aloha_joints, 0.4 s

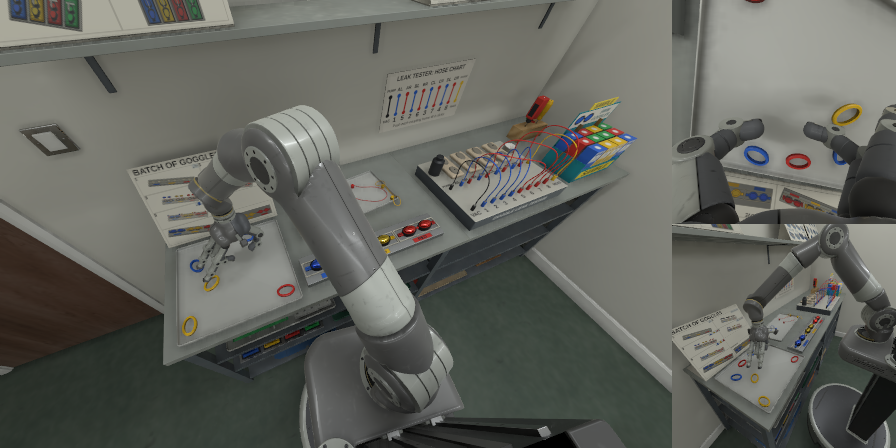R joints -29 37 10 96 -18 60 -95, 505 345 894, -9 2 -100, -43 90 6, 49, tips 0 -37 159, 30 125 157, 0 35 161, -30 124 157. Torso joints 730. Base. Camera 14 139 1593, 61 -15 -78, -24 -97 0
[-0.498, 0.641, 0.166, 1.670, -0.312, 1.051, -1.652, 0.32, 0.000, -0.037, 0.159, 0.030, 0.125, 0.157, 0.000, 0.035, 0.161, -0.030, 0.124, 0.157, 0.730, 0.000, 0.000, 0.000]

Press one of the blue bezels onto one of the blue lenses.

[-0.603, 0.790, 0.187, 1.400, -0.385, 1.158, -1.647, 0.33, 0.000, -0.038, 0.159, 0.030, 0.124, 0.158, 0.000, 0.035, 0.161, -0.030, 0.124, 0.157, 0.730, 0.000, 0.000, 0.001]
